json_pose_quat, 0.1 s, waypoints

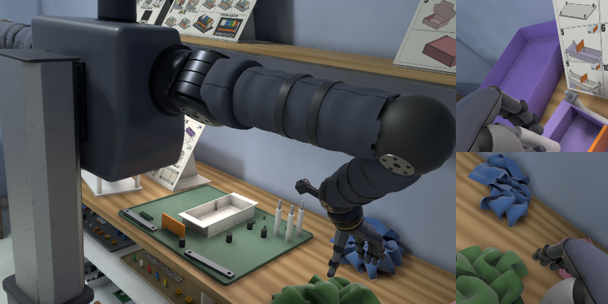R 359 -403 152, 0 0 -100, 98 -19 0, 96, tips 15 -12 123, 21 106 124, 4 106 125, -13 107 122, -28 104 102. L 441 679 205, 4 4 -100, -67 -74 -6, 10, tips 15 -35 124, 23 -59 125, 6 -60 126, -10 -43 56, -22 -42 51. Base. Camera -450 -694 653, 74 60 -31, 65 -76 8
{"right": {"position": [0.359, -0.403, 0.152], "rotation": [0.000, 0.773, 0.634, 0.001], "gripper": 0.096, "thumb": [0.015, -0.012, 0.123], "index": [0.021, 0.106, 0.124], "middle": [0.004, 0.106, 0.125], "ring": [-0.013, 0.107, 0.122], "little": [-0.028, 0.104, 0.102]}, "left": {"position": [0.441, 0.679, 0.205], "rotation": [0.028, -0.933, 0.358, -0.010], "gripper": 0.010, "thumb": [0.015, -0.035, 0.124], "index": [0.023, -0.059, 0.125], "middle": [0.006, -0.060, 0.126], "ring": [-0.010, -0.043, 0.056], "little": [-0.022, -0.042, 0.051]}, "base": [0.000, 0.000, 0.000]}

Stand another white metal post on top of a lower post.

{"right": {"position": [0.360, -0.403, 0.152], "rotation": [0.000, 0.768, 0.640, 0.001]}, "left": {"position": [0.413, 0.745, 0.203], "rotation": [0.032, -0.957, 0.289, -0.008], "gripper": 0.000, "thumb": [0.015, -0.048, 0.119], "index": [0.022, -0.053, 0.123], "middle": [0.006, -0.052, 0.122], "little": [-0.021, -0.041, 0.052]}}
